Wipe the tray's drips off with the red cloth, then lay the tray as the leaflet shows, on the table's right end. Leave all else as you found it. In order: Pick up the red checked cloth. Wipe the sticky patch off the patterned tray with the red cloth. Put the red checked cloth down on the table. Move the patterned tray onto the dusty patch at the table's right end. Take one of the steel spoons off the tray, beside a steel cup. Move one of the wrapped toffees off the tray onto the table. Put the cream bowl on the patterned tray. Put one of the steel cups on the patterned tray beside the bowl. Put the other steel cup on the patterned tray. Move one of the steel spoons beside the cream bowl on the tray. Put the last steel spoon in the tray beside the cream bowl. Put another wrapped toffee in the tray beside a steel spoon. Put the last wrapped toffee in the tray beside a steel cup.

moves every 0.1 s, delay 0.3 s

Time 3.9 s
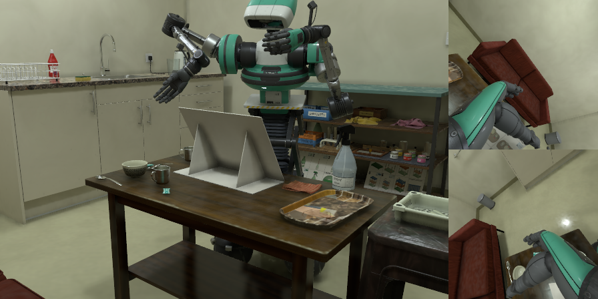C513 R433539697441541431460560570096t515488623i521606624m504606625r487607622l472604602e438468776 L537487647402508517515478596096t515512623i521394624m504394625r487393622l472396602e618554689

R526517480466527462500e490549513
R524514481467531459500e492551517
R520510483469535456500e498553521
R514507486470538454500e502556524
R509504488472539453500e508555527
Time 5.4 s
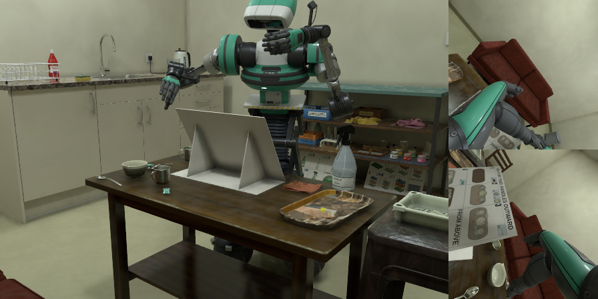C513 R438550686472587460517464408096t515488623i521606624m504606625r488607622l472604602e446532807 L537487647402508517515478596096t515512623i521394624m504394625r487393622l472396602e618554689

R464494533483525475500e531505523
R468493533485522479500e528502520
R472494531487519483500e525502516
R476495528489516487500e522502513
R481495524490513490500e518500510
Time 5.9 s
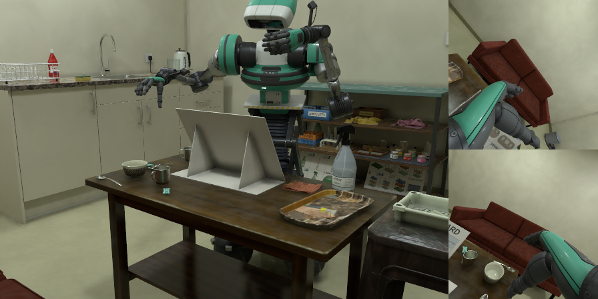C513 R419547700493580441449446433096t515488623i521606624m504606625r488607622l472604602e463537822 L537487647402508517515478596096t515512623i521394624m504394625r487393622l472396602e618554689

R486497519493509493500e514499509
R492497512495506495500e509500505
R496499506
hold
hold
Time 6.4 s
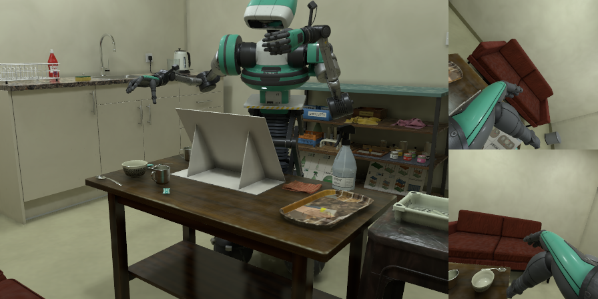C513 R409544713492570429426449457096t515488623i521606624m504606625r488607622l472604602e473537828 L537487647402508517515478596096t515512623i521394624m504394625r487393622l472396602e618554689

hold
B500502498
B501507494
B501515487
R502498499 B502524480
B503532472
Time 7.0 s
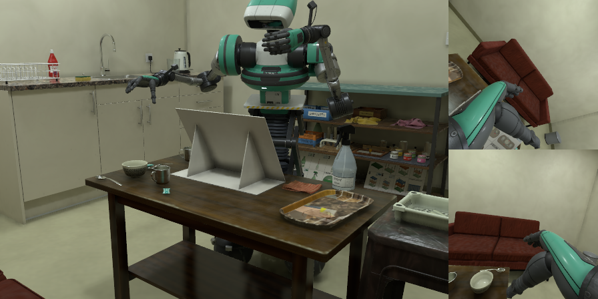C513 R408544714492569428424449459096t515488623i521606624m504606625r488607622l472604602e474537829 L537487647402509517515478596096t515512623i521394624m504394625r487393622l472396602e618554689

B504540466
B505547460
B506553454
B507558449
B507563445
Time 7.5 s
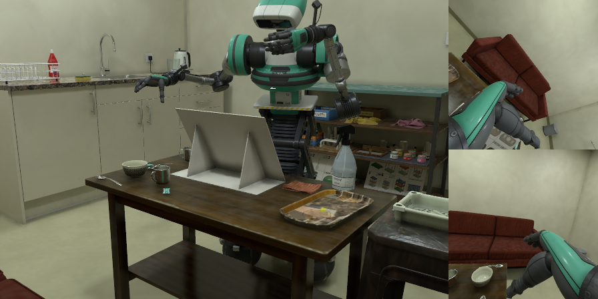C513 R418544722486569429421449466096t515488623i521606624m504606625r488607622l472604602e491537830 L539487644404509526524478595096t515512623i521394624m504394625r487393622l472396602e624554679

B508567442
B509570440
B510572438
B509573437
B509572437
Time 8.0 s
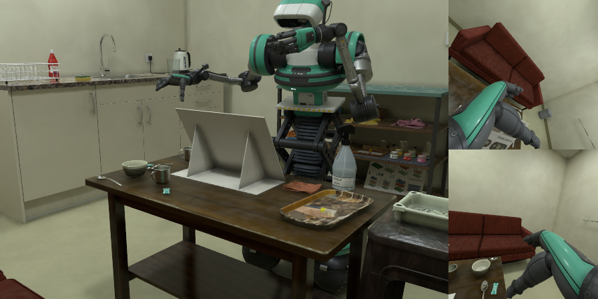C513 R440544737473569433416449482096t515488623i521606624m504606625r488607622l472604602e530537829 L544487637410508544541478588096t515512623i521394624m504394625r487393622l472396602e633554657

B509571439
B509569441
B508566443
B507561447
B506556452
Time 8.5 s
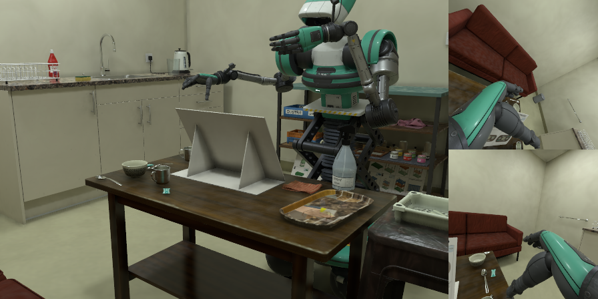C513 R468544747459569441414449500096t515488623i521606624m504606625r488607622l472604602e577537818 L548487627422508562559478577096t515512623i521394624m504394625r487393622l472396602e639554627

B505550457
B505543462
B504536469
B503528476
B502520483
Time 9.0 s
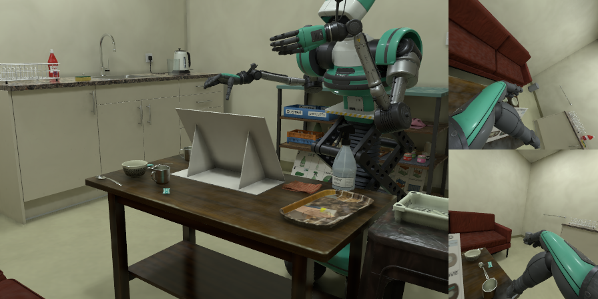C513 R491544751449569449415449515096t515488623i521606624m504606625r488607622l472604602e612537801 L550487619434508575572478566096t515512623i521394624m504394625r487393622l472396602e639554602

B501511490
hold
hold
hold
hold
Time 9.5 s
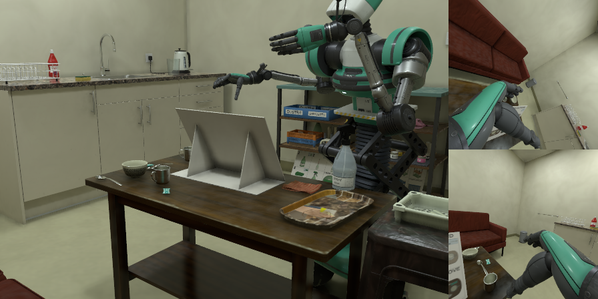C513 R500544751446569453417449521096t515488623i521606624m504606625r488607622l472604602e626537792 L549487615439508579576478561096t515512623i521394624m504394625r487393622l472396602e637554591

hold
R500502500e500505498 L500503499
R499510500e499519492 L499510500e500509497
R499520500500500499500e499532487 L498520499500500499500e498519494
R499526500e500539484 L497527499501500499500e497526493
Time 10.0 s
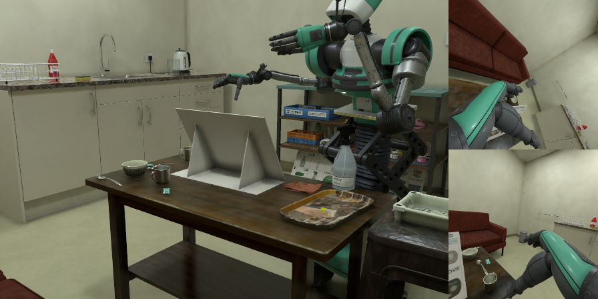C513 R500544752446569453416449521096t515488623i521606624m504606625r488607622l472604602e626537792 L549487616439508579576478561096t515512623i521394624m504394625r487393622l472396602e637554591

R499527500e500539484 L498528498e497528493
R500523500e500537485 L500524500e497526492
R501517500500500501500e499534486 L503516501499500501500e493522489
R501507501e498530488 L503506502e489514488
R501500501500500501500e497518492 L503499502e492504492
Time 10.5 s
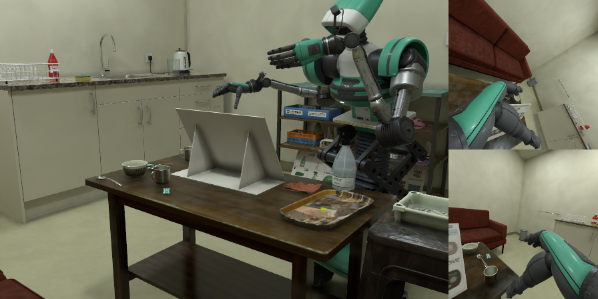C513 R500556752447570453416450521096t515488623i521606624m504606625r488607622l472604602e626552786 L548499615439508579576476561096t515512623i521394624m504394625r487393622l472396602e637564589

hold
hold
hold
L499501499
Lm500502500
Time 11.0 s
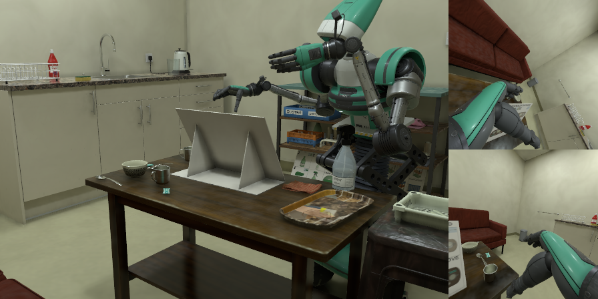C513 R500558752446569453417449521096t515488623i521606624m504606625r488607622l472604602e626564781 L549501616439509579576478561096t515512623i521394624m504394625r487393622l472396602e633569585

Li498500500m500519499r500511501l500502501
Li496500500m500544485r500542494l502524507
Li495500500m502555462r502564467l506554496
Lm502542456r503552448l507562468
Li498500500m502518468l504538454
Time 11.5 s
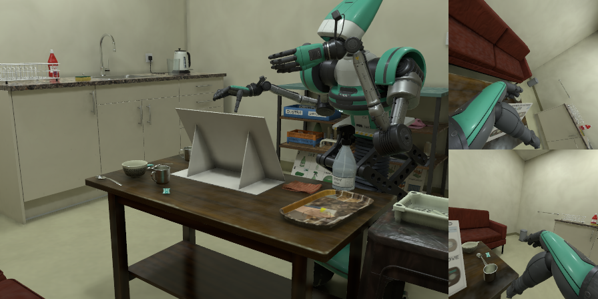C513 R500558752446569453416449521096t515488623i521606624m504606625r488607622l472604602e626564781 L549501616439509579576477561096t515512623i520394624m504406625r487400622l472397603e634569585

Ll502512463
Lm500501494l500500484
Lm500500496r500499495l501500494
L499501499500500501500
L497503493499498502500m500500498
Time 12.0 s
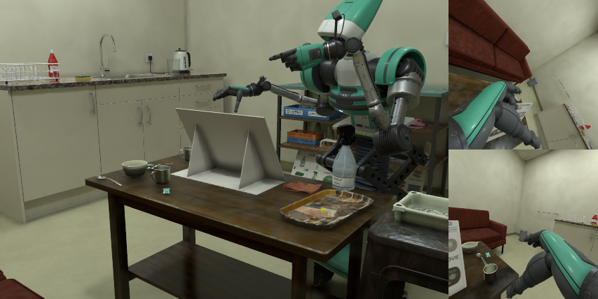C513 R500558752446569453416449521096t515488623i521606624m504606625r488607622l472604602e626564781 L549501616439509579576477561072t515512623i516395624m506456578r490461571l479461563e634569585

L492508482499495504500e507510507
L488515468497491505500e510516513
L485525455495486507500e515522519
L486536444492482507500e521526524
L490551434488478504500e527528529
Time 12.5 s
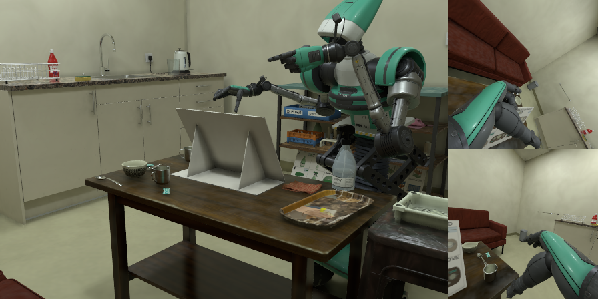C513 R500558752446569453416449521096t515488623i521606624m504606625r488607622l472604602e626564781 L547504611436507576574481564072t515512623i516395624m506456574r490460567l479461559e635571586

L497565427483474500500e532527534
L508579424479472496500e536526538
R500500500 L520590427476472490500e539523541
L533596433473474484500e540518542
L544595442472477480500e539512542
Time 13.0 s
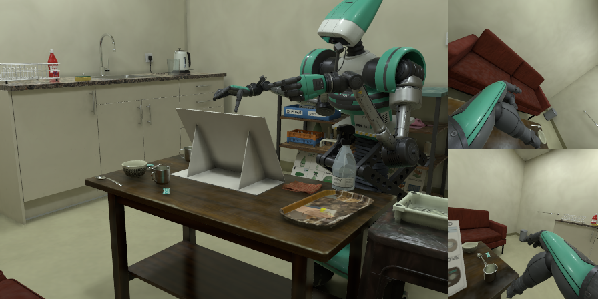C513 R500558752446569453416449521096t515488623i521606624m504606625r488607622l472604602e626564781 L541528578413516546547502588072t515512623i516394624m506456574r490460567l479461559e647583598

L551591453473481477500e537508540
L553581464475485476500e532504536
L551568475478489476500e527501530
L543552483483492480500e521499524
L531535490488495486500e514499517
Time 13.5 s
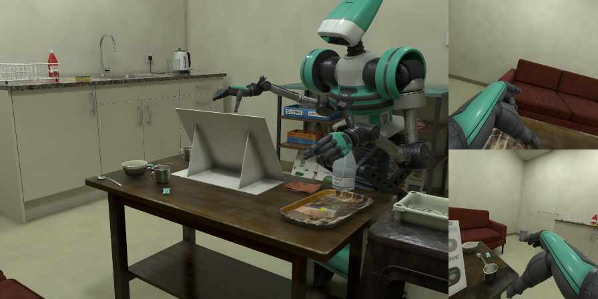C513 R500558752446569453416449521096t515488623i521606624m504606625r488607622l472604602e626564781 L561576546415553495517536592072t515512623i516394624m506456574r490460567l479461559e667591618

L517518495494498492500e506499510
Le501500504
L501501500
R500500500
hold
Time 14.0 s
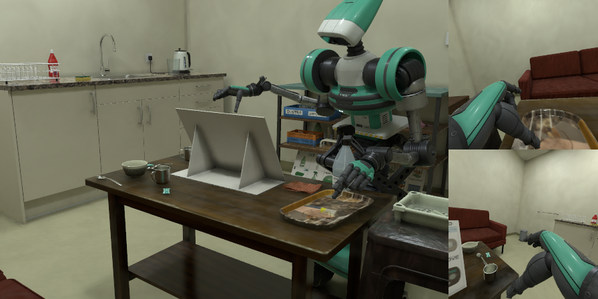C513 R500558752446569453416449521096t515488623i521606624m504606625r488607622l472604602e626564781 L578596539433569474520551584072t515512623i516394624m506456574r490460567l479461559e677591628

L500498499500500499500t500496501i500504501
L499494498499502498500t500490501i500509501e508497486
L497489497498505495500t500489501i500511501e514493472
L495484495498509492500t500488500e518488459
L493478493497513489500t500495500i500506500
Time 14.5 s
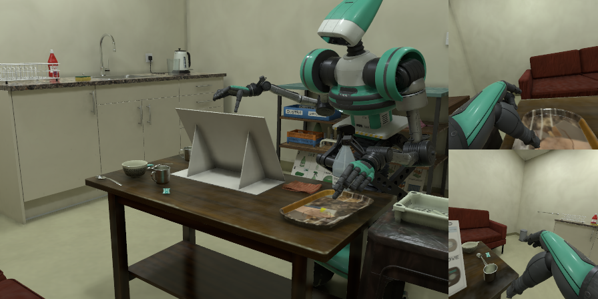C513 R500558752446569453416449521096t515488623i521606624m504606625r488607622l472604602e626564781 L578596539433570474521551584068t515510624i516397625m506456574r490460567l479461559e677591628

L492474494496517487500i500502500
L491473497495519486500t500494501i500508501r500500499
L490475503494522487500t500498500i500502500
L490481511492524490500t500496500i500504500
L490486518491526494500t500501500i500499500
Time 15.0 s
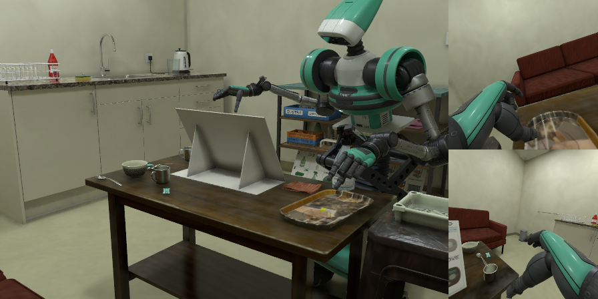C513 R500558752446569453416449521096t515488623i521606624m504606625r488607622l472604602e626564781 L575587536442580483546550574051t515498624i516408625m506456574r490460567l479461559e685583607

L490492525491527497500i499499500
L491496530491528499500
L491498533491528500500
L491499533491527501500e500449473
L492500531491526501500e493475484
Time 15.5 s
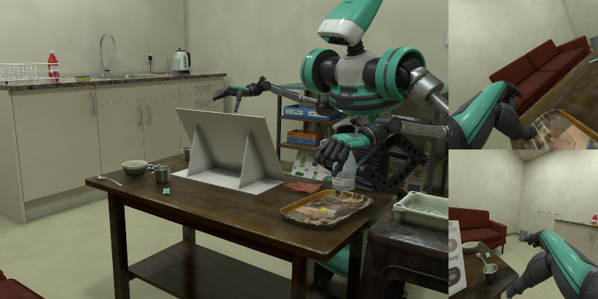C513 R500558752446569453416449521096t515488623i521606624m504606625r488607622l472604602e626564781 L570580545449586494578550538047t515496625i515411626m506456574r490460566l479461559e694561582

L492500531491527501500
L490498533490528501500
L489497535491529501500
L490498535491529501500
L490498534491528501500
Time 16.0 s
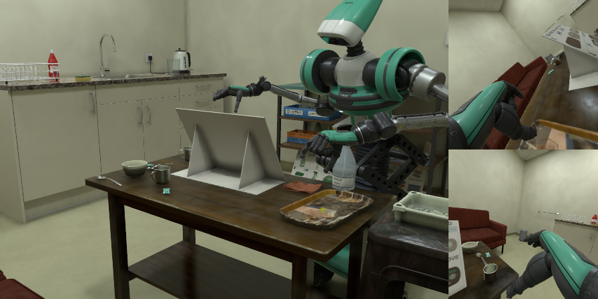C513 R500559752446569453416449521096t515488623i521606624m504606625r488607622l472604602e626564781 L566580562448585504585552490047t515496625i515411625m506456574r490460566l479461559e694544572

L490499534490528500500
L491499533490528500500
L492500533490528501500
L494502531491527501500
L497504528491527502500
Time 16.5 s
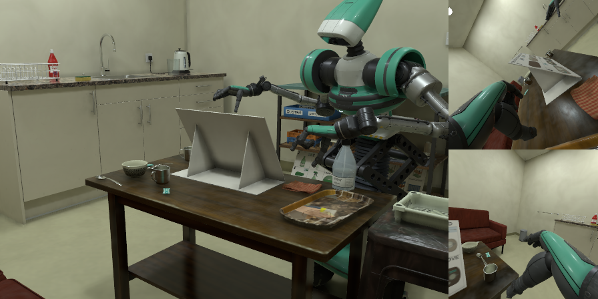C513 R500558752446569453416449521096t515488623i521606624m504606625r488607622l472604602e626564781 L561579579452587513567546442047t515496625i515411625m506456574r490460566l479461559e681557573

L502508525491527504500
L506512522491527505500e482503501
L510515520491527506500
L513517517491527507500
L514519517492526507500
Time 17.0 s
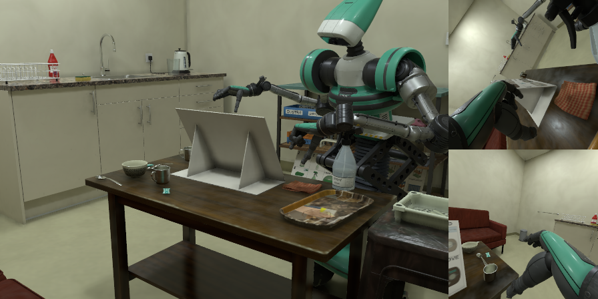C513 R500558752446569453416449521096t515488623i521606624m504606625r488607622l472604602e626564781 L560582594456587520529535411047t515496625i515411625m506456574r490460566l479461559e666562572

L514519516492526507500
L514518516491527507500
L514518517491527507500
L514517516492526507500
L513517515492524506500
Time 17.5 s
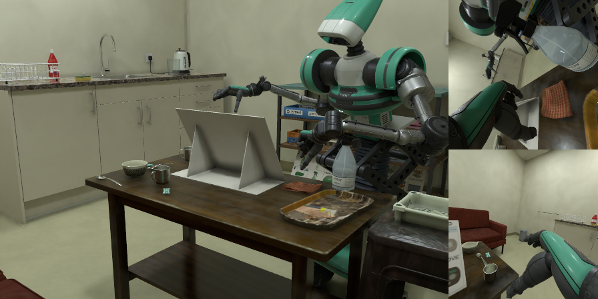C513 R500558752446569453416449521096t515488623i521606624m504606625r488607622l472604602e626564781 L566591603456586528481521404047t515496625i515411625m506456574r490460566l479461559e661564574

L511514512493520505500
L508511510495516504500
L506507507497512503500
L504504505498507502500
L502502502499503501500
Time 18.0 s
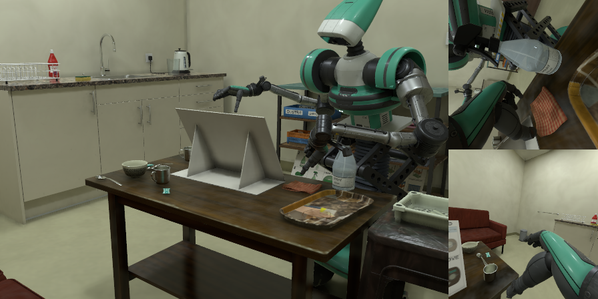C513 R500558752446569453416449521096t515488623i521606624m504606625r488607622l472604602e626564781 L573599611459585533442504419047t515496625i515411625m506456574r490460566l479461559e657566575

hold
hold
L498503501
L495508502
L491514504
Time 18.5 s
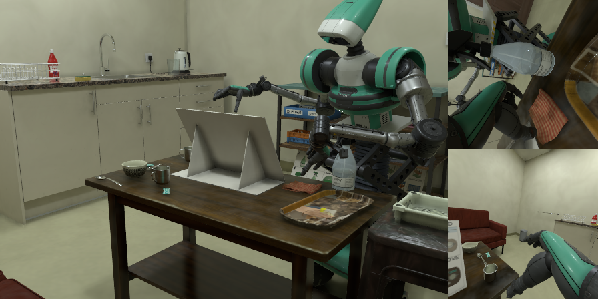C513 R500558752446569453416449521096t515488623i521606624m504606625r488607622l472604602e626564781 L574601613460585535435500424047t515496625i515411625m506456574r490460566l479461559e656566575

L488519505
L488522506
L489523505499500500500
L493519504
L496514502
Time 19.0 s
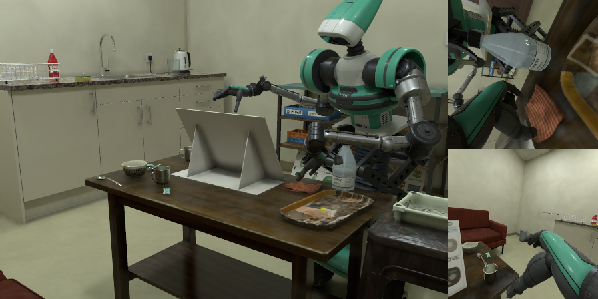C513 R500558752446569453416449521096t515488623i521606624m504606625r488607622l472604602e626564781 L570607615460585535435501424047t515496625i515411625m506456574r490460566l479461559e653568577

L499509500
L500506500
Lt500498500i501503500
Lt500494500i501508500m500500498r500500498l500499498
Lt501491500i501510500m500500497r500500497l500500497
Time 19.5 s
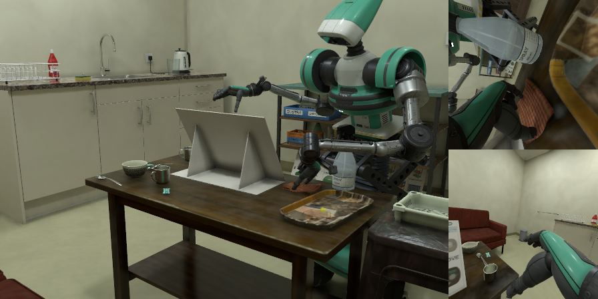C513 R500558752446569453416449521096t515488623i521606624m504606625r488607622l472604602e626564781 L567615616460585535435500424047t515496625i515411625m506456574r490460566l479461559e650571580

Lm500500497
L500501500t501496500m500500497r500500497l501500498
L500502500t501497500m500500497r500500497l500499498
L500503500i500502500r500499498
Lt501499500l500499500
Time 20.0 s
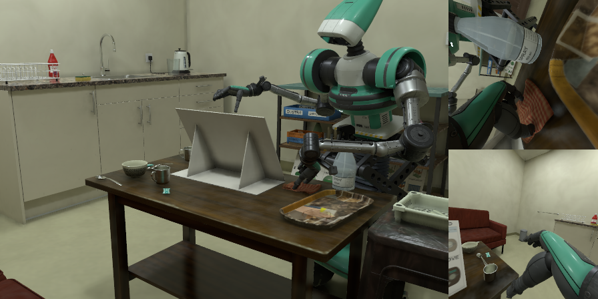C513 R500558752446569453416449521096t515488623i521606624m504606625r488607622l472604602e626564781 L567615616460585535435500424036t514489625i515419625m506456571r490460563l479461557e650571580

L500504500m500500501r500499501l500500501
Lt501497500i501504500m500500502r500500502l500500502
Lt502485498i502515498l500500501
Lt504472494i504528494m500500499r499500499l500500499
Lt505463489i506536489m500500497r500500497l500499498
Lt504469489i504530489l501499498
Lt503479492i502520492m500500497r500499497l501499498
